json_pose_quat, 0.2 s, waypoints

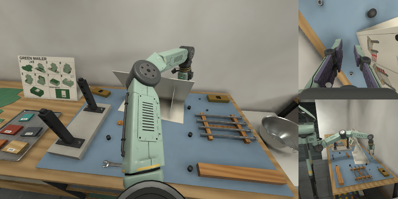R 868 -209 105, 3 -16 -99, -82 56 -11, 24. Base. Camera 240 3 557, 75 3 -66, 3 -100 0
{"arm": {"position": [0.868, -0.209, 0.105], "rotation": [0.026, 0.464, -0.882, 0.077], "gripper": 0.024}, "base": [0.000, 0.000, 0.000]}

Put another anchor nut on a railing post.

{"arm": {"position": [0.839, -0.256, 0.096], "rotation": [0.023, 0.408, -0.911, 0.053]}}
